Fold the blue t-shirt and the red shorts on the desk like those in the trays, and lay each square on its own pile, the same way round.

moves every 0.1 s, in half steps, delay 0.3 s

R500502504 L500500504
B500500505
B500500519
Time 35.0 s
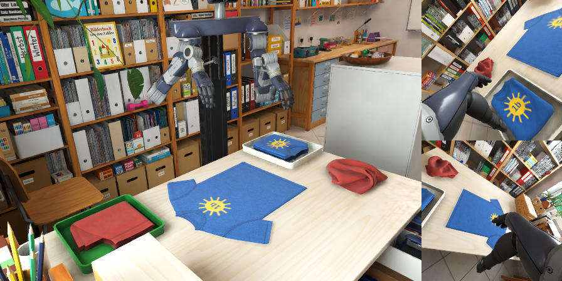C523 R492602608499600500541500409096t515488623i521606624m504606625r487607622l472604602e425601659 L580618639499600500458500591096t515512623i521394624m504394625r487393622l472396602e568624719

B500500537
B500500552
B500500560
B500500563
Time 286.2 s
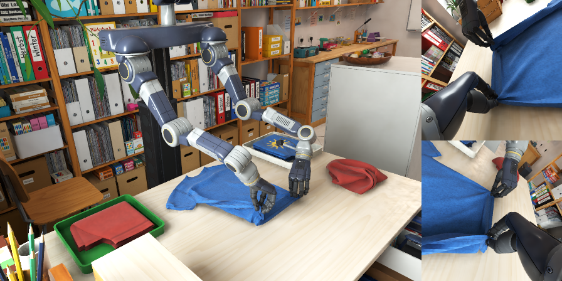C523 R536667489491600496589510545000t516540625i522553626m505553626r487547622l472549609e461606533 L574675523497600497542504591000t515462626i522449626m505448626r487453622l472451609e534609603

R515480494491500491500
R514476492
R512470489
hold
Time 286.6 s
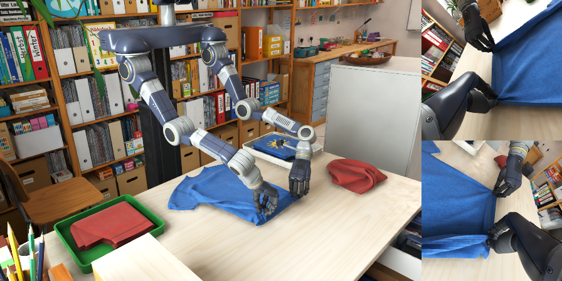C523 R538671491490599496588510546000t516540625i522553626m505553626r487547622l472549609e463605533 L574675523497600497542504591000t515462626i522449626m505448626r487453622l472451609e534609603

hold
hold
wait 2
R509460486 L508468494
hold
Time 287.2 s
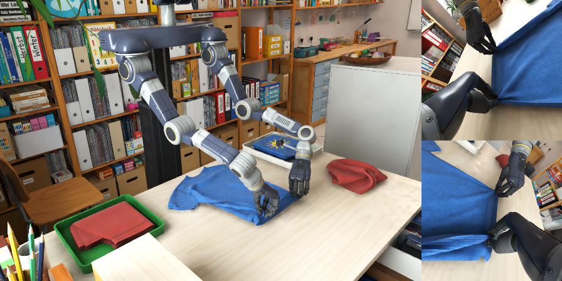C523 R539673492490599496588511546000t516540625i522553626m505553626r487547622l472549609e464604533 L574675523497600497542504591000t515462626i522449626m505448626r487453622l472451609e534609603

L508468494
R510460485
hold
hold
hold
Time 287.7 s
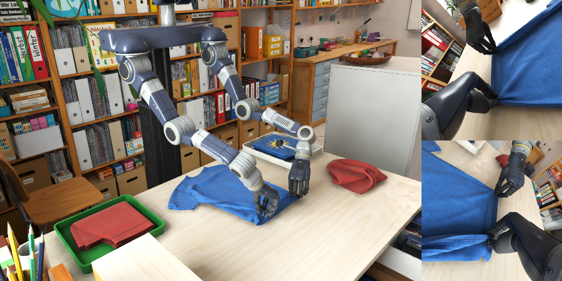C523 R539673492490599496588511546000t516540625i522553626m505553626r487547622l472549609e463604533 L574675523498600497542504591000t515462626i522449626m505448626r487453622l472451609e533609604

R509460484t502527487i497486493m500494496r500504500l499503501
Rt500506496i498501498m499506499r499514502l498511501
R509460484t500485500i499514500m499513500r499521501l500518501
Rt500479501i501517500m500517500r500522501l501518500
Rt500479501i501516500m500514500r501513499
Rt500490500i500507499m500507500l501507499
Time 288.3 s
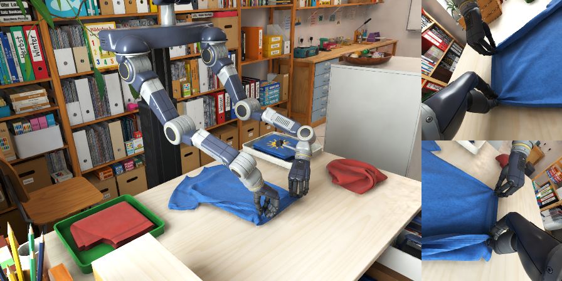C523 R539673492490599496588511546000t515541623i520556626m504557625r487556623l471557610e464604533 L574675523498600497542504591000t515462626i522449626m505448626r487453622l472451609e533609604

Rt500498499l501505499
Rt500501500r500500499
hold
hold
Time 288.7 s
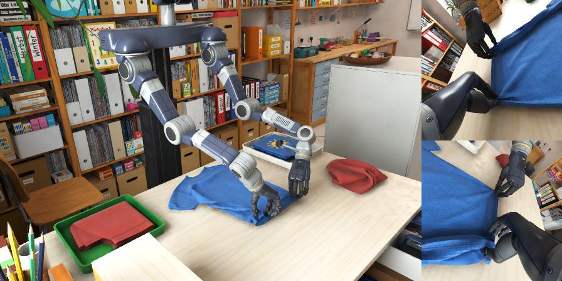C523 R539673492490599496588511546037t515521624i521573625m504572625r487573622l472573610e464604533 L574675523498600497542504591000t515462626i522449626m505448626r487453622l472451609e533609604

hold
hold
R509460486
hold
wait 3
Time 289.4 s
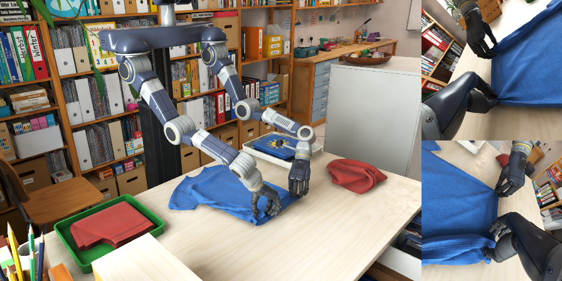C523 R539673492490599496588511546036t515522624i521572625m504572625r487573621l473575609e463604533 L574675523498600497542504591000t515462626i522449626m505448626r487453622l472451609e533609604

R511460487492502486500
R515462490494502480500
R519464492497502477500
R521464498498502479500
R526462502495502482500 L511466492
R530460505
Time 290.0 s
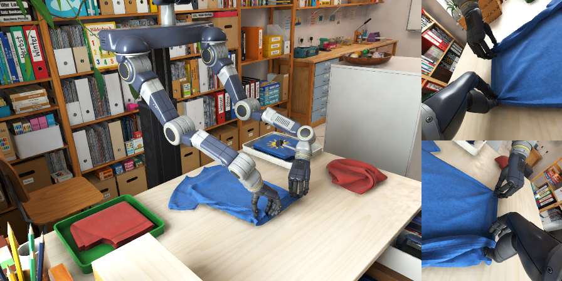C523 R540674493493600497588507546036t515522624i521572625m504572625r487573621l473575609e463605533 L574675523498600497542504591000t515462626i522449626m505448626r487453622l472451609e533609604

R530460505
R528458505 L510466493
R522458499
R516456491
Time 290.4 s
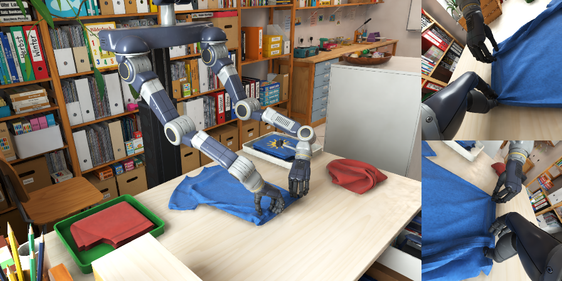C523 R544674496500600501589500546036t515522624i521572625m504572625r487573621l473575609e464605534 L574675523497600497542504591000t515462626i522449626m505448626r487453622l472451609e533609603

R510452488
R506448490
R505444493
R502440495494502492500
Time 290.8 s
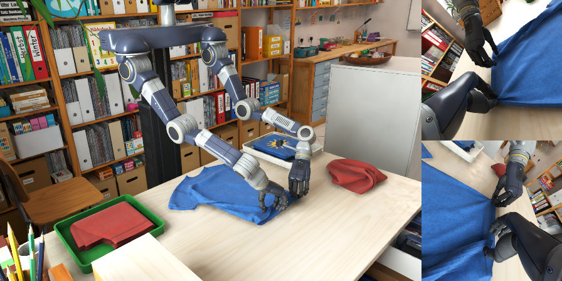C523 R547674499499600501589500546036t515522624i521572625m504572625r487573621l473575609e466604535 L574675523497600497542504591000t515462626i522449626m505448626r487453622l472451609e533609603

R500438496
R501440497
R501446497494500494500
R500458496
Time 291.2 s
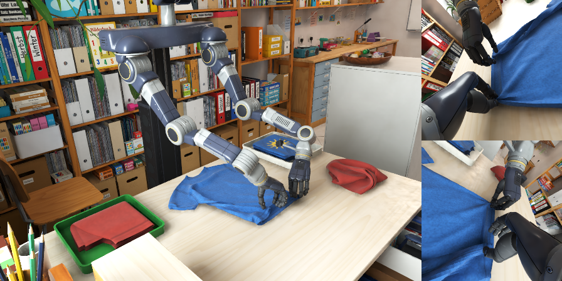C523 R547670501499600501589500546036t515522624i521572625m504572625r487573621l473575609e464607538 L574675523497600497542504591000t515462626i522449626m505448626r487453622l472451609e533609603

R502466495
hold
hold
R503480494
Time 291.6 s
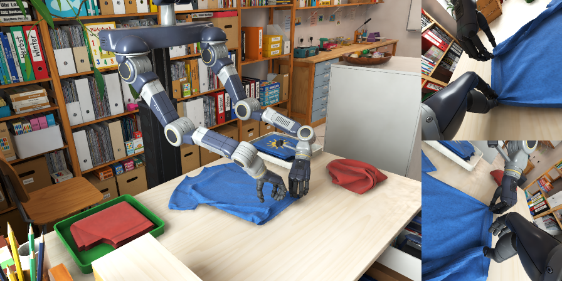C523 R546664502499600501589500547036t515522624i521572625m504572625r487573621l473575609e463609539 L574675523498600497542504591000t515462626i522449626m505448626r487453622l472451609e533609603

hold
hold
hold
hold
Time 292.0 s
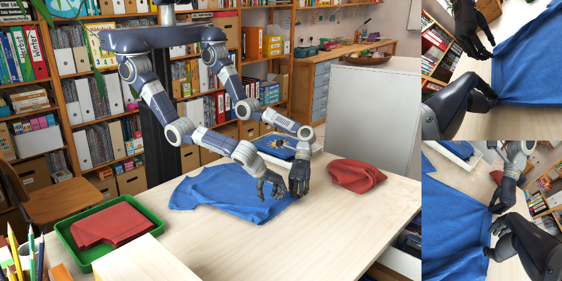C523 R546664502499600500589500547036t515522624i521572625m504572625r487573621l473575609e463609539 L574675523498600497542504591000t515462626i522449626m505448626r487453622l472451609e533609603

hold
R502480495
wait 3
R491480496
R477480499495502496500
R462480500498502496500
R448480505499500498500
R437478505e491506500
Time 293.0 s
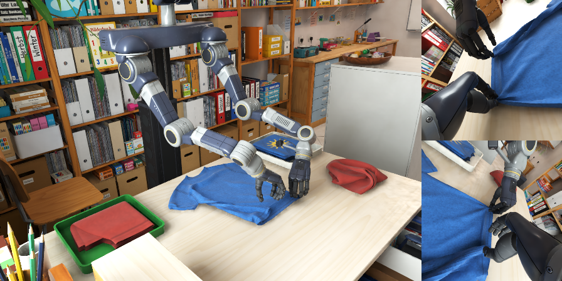C523 R545664502499600500588500547036t515522624i521572625m504572625r487573621l473575609e462609540 L574675523497600497542504591000t515462626i522449626m505448626r487453622l472451609e533609603

R430478506
R428484509
R425490508501500502500
R426494510
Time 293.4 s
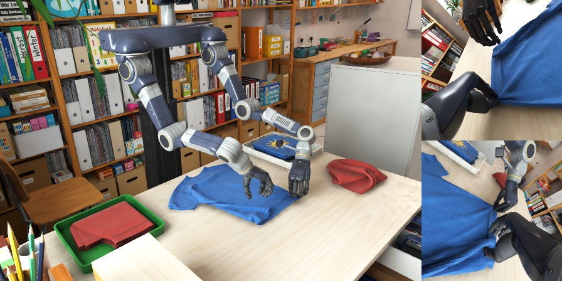C523 R532660503500600500589500546036t515522624i521572625m504572625r487573621l473575609e455616544 L574675523498600497542504591000t515462626i522449626m505448626r487453622l472451609e533609603

R426498510
R424500511
R425500513
R426504515
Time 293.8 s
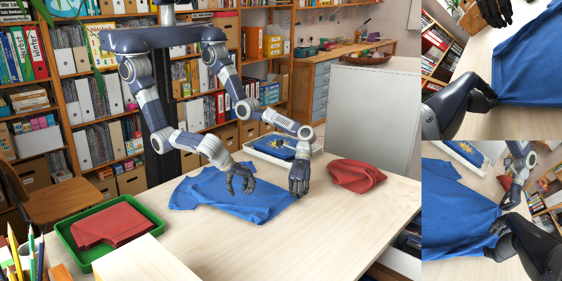C523 R519658504500600499589500546036t515522624i521572625m504572625r487573621l473575609e446621549 L574675523498600497542504591000t515462626i522449626m505448626r487453622l472451609e533609603

R425506513
R425506513
R426506515
R425510517
